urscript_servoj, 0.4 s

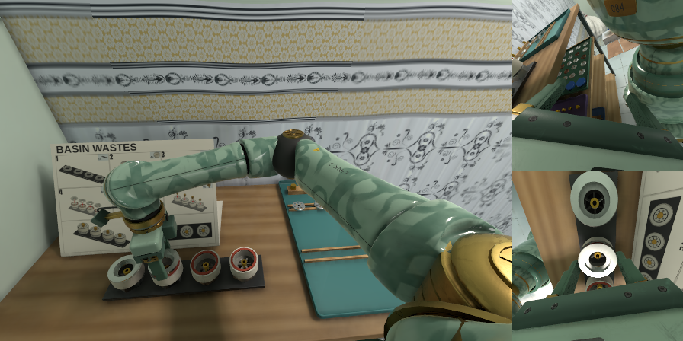R joints 98 27 -92 95 119 -105 39, 520 -103 82, 1 0 -100, 88 -47 1, 65. L joints 6 20 -21 118 -137 112 -156, 272 37 -18, -35 -82 -45, -53 57 -63, 110. Torso joints 250. Base. Head -43 33. Camera 169 -61 504, 61 -57 -54, -68 -73 0
servoj([1.7118, 0.4703, -1.6057, 1.6495, 2.0802, -1.8297, 0.6807]) # right
rq_move(104) # right
servoj([0.1026, 0.3454, -0.3741, 2.0663, -2.3955, 1.9531, -2.7174]) # left
rq_move(0) # left
set_torso([0.250])
set_base([0.000, 0.000, 0.0000])
set_head([-0.7489, 0.5752])

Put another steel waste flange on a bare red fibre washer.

servoj([1.6925, 0.4665, -1.6082, 1.6326, 2.0712, -1.8220, 0.6644]) # right
rq_move(118) # right
set_base([0.000, 0.000, -0.0002])
